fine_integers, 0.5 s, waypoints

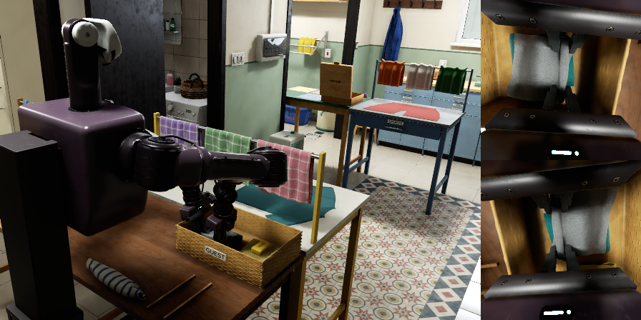R 499 -44 55, 10 19 -98, 100 0 10, 16. L 498 40 54, 10 -18 -98, -100 -1 -10, 16. Base. Camera -510 -892 839, 75 57 -34, 61 -79 3
49861,-4403,5453,-21537,-21711,-3151,1641,49759,4050,5367,21662,-21734,3051,1643,0,0,0

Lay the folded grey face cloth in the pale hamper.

49308,-4387,5732,-21484,-21620,-2977,3183,49176,4043,5646,21652,-21733,3015,3043,-1,34,3
